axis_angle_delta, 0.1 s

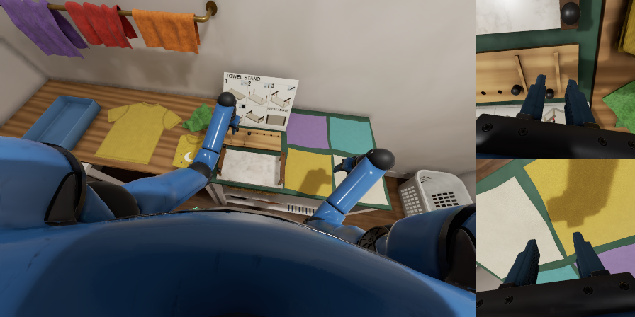R 427 -439 127, 19 -6 -98, 26 96 0, 50. L 592 118 119, 7 -2 -100, 27 96 0, 30. Base. Head 8 64. Camera 92 8 824, 43 6 -90, 14 -99 0

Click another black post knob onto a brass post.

right position: -0.1 0.0 0.0
left position: 3.4 -0.9 -0.7; rotation: 0.02 -0.14 -0.99 3.5
base: 0.0 0.0 0.0
